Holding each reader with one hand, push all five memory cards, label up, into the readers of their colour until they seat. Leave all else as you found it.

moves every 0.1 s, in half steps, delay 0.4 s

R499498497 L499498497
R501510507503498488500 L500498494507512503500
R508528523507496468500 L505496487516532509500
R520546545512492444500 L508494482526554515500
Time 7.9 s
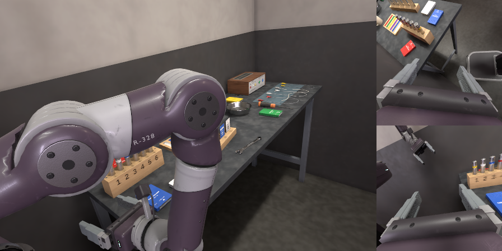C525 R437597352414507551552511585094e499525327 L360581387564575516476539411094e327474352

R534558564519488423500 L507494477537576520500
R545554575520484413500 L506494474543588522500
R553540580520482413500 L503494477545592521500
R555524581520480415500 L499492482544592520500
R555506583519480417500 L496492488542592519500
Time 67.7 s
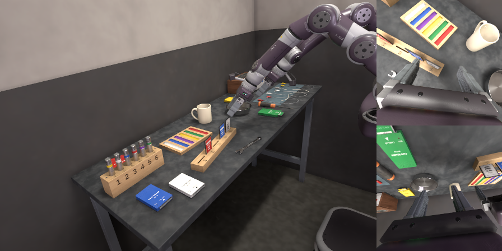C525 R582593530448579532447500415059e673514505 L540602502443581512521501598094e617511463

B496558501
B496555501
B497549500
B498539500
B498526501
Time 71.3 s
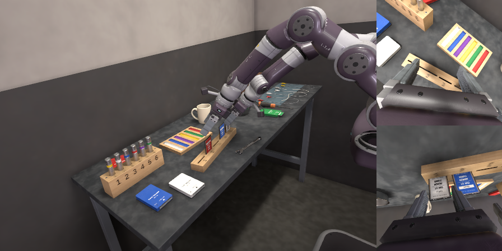C525 R537613498447579532449500414059e627532471 L507602462443581512521500598094e585511424

hold
hold
hold
hold
R503490499
R503482499
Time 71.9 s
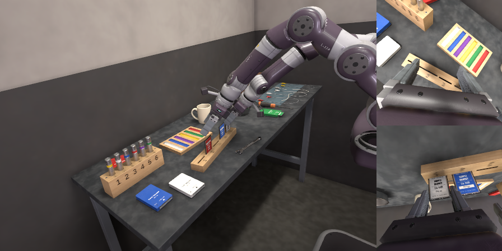C525 R537613498447579532449500414053e627532471 L507602462443581512521500598094e585511424

R503472499
R504462500
R508456497
R516458493503498499500
R530462484510486496500
R547468476521474491500
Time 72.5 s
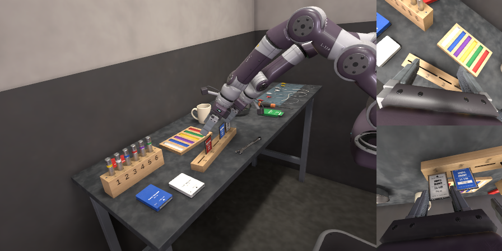C525 R537609498447579532449500414053e628530470 L507602462443581512521500598094e585511424

R556480473535456482500
R560492475547442476500
R560504481553436472500
R556512484556434469500 L504498502
R556514484559434468500 L510498508500502500500
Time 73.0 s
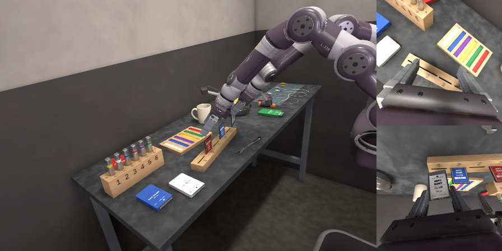C525 R544599494446577533463513408053e635521468 L507602462443581512521500598094e585511424

R556514484559434468500 L519498517499506497500
R556512484559434466500 L537498530498510495500
R556514484559436466500 L553498545499514493500
R556514484560438464500 L568496560497518490500
R555514486560440464500 L578496569496520490500
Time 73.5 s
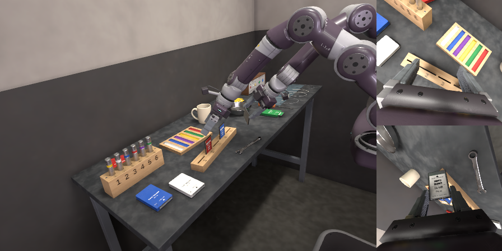C525 R560601489444573538529561426053e645514464 L508602464443581513522500597094e585511424

R553516487561440462500 L583496573496522490500
R551520486560440460500 L584496575496522488500
R549528486560442460500 L582496575496522488500
R544534488560446460500 L583498573496522490500
R541536489556450463500 L580498569496522490500
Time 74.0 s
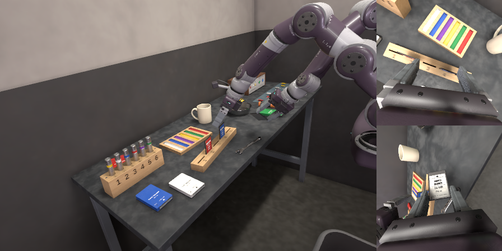C525 R575605485442568544576565500053e652512460 L525602479452586518537501593094e591509429

R539534490549456466500e476516484 L574502563494522489500e511508515
R530526491533470477500 L564508554494520489500
R518516494518486488500 L553510545495518491500
R510506497506494496500 L537508530496514494500
L523502518500508496500
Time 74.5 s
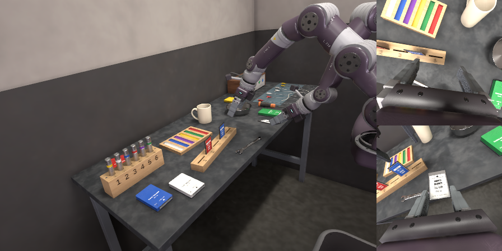C525 R587613482441563551573514567053e651514456 L546601499465591522555501583094e599510437

R503498499500500500500 L511500509
L506498502
L503498499500500500500
hold
hold
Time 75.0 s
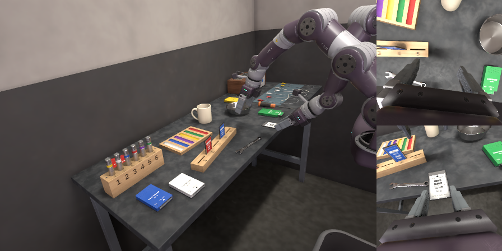C525 R590617481441562552566500576053e648516454 L557604508474594523565500576094e601513443

hold
R499498497 L501498498
L499498497
hold
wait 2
B500502500
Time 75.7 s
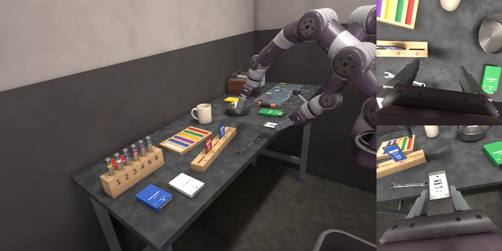C525 R590617481441562552566500575053e648516453 L557604508474594523565500576094e602513443

B500508500
B499516500
B498524500
B498533500
B498540500
B498546499
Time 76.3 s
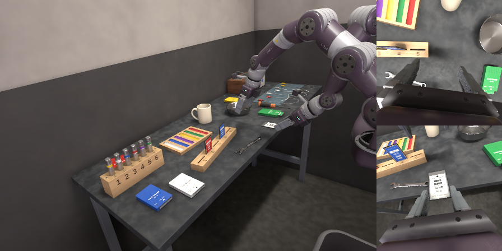C525 R589617480441562552566500575053e647516452 L556604508474594523565500576094e600513442

B498552499
B497558500
B497562500
B497565500
B496567500
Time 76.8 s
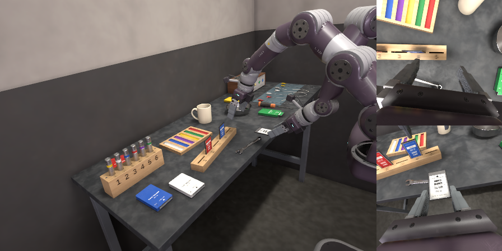C525 R577617465441562552566500575053e635516438 L544604493474594523565500576094e588513427

B496569499
B497569499
B497567500
B497565500
B497563499
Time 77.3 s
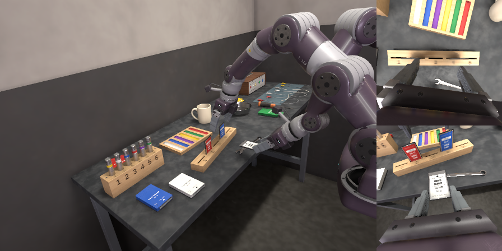C525 R554617439441562552566500575053e612516411 L521604466474594523566500576094e566513400

B497558499
R503498499 B497553500
B498548500
B498541500
B498533500
